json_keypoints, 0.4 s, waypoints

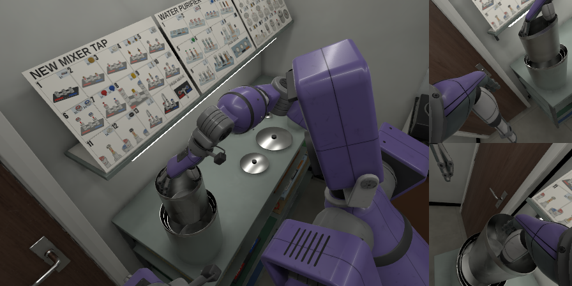R 460 171 290, -1 2 -100, 70 71 1, 87, tips 13 7 127, 21 109 123, 4 109 124, -13 109 120. L 304 409 301, 0 0 -100, -100 0 0, 96, tips 15 12 123, 21 -106 124, 4 -106 125, -13 -107 122. Base. Camera 65 436 847, 53 -54 -65, -78 -62 -11
{"right": {"points": [461.1, 168.2, 409.5, 422.0, 133.1, 289.2, 497.1, 208.9, 289.9], "thumb": [13.0, 7.1, 127.1], "index": [20.9, 108.8, 122.9], "middle": [4.2, 108.9, 124.2], "ring": [-13.2, 109.1, 120.5]}, "left": {"points": [303.9, 408.7, 421.5, 245.9, 408.6, 301.4, 361.9, 408.6, 301.5], "thumb": [15.0, 12.0, 123.1], "index": [21.1, -105.7, 124.2], "middle": [4.0, -106.2, 125.3], "ring": [-12.6, -106.9, 121.5]}, "base": [0.0, 0.0, 0.000]}

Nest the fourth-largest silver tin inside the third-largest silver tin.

{"right": {"points": [460.4, 165.6, 368.1, 416.8, 131.5, 246.8, 498.6, 213.7, 249.8], "thumb": [23.4, -38.8, 108.2], "index": [20.9, 109.0, 122.8], "middle": [5.4, 132.5, 114.2], "ring": [-18.2, 126.0, 111.3]}, "left": {"points": [304.1, 408.5, 421.4, 246.1, 408.4, 301.3, 362.1, 408.4, 301.4]}, "base": [-0.1, 0.0, 0.000]}
